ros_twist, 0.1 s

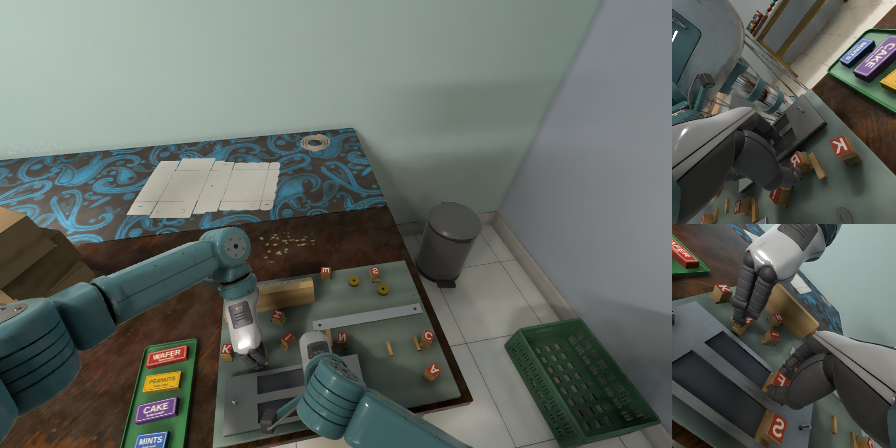R 351 -14 796, 0 0 -100, 100 0 0, 8, tips 16 30 124, 16 62 125, 7 45 63. L 404 90 808, 2 -13 -99, 99 12 0, 19, tips 14 -23 124, 15 -71 125, 7 -43 74. Base. Camera 129 -14 1420, 69 -12 -72, -18 -98 0

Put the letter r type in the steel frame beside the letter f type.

right_twist: {linear: {x: 0.000, y: 0.000, z: 0.000}, angular: {x: 0.00, y: 0.00, z: 0.00}}
right_gripper: {position: 0.000}
right_thumb: {thumb_x: -0.011, thumb_y: -0.048, thumb_z: 0.014}
right_index: {index_x: -0.009, index_y: 0.040, index_z: 0.016}
right_middle: {middle_x: 0.000, middle_y: 0.000, middle_z: 0.000}
left_twist: {linear: {x: -0.001, y: 0.000, z: -0.080}, angular: {x: 0.00, y: 0.00, z: 0.00}}
left_gripper: {position: 0.015}
left_thumb: {thumb_x: 0.008, thumb_y: -0.049, thumb_z: 0.000}
left_index: {index_x: 0.000, index_y: 0.042, index_z: 0.001}
left_middle: {middle_x: 0.000, middle_y: 0.000, middle_z: 0.000}
cmd_vel: {linear: {x: 0.000, y: 0.000}, angular: {z: 0.00}}
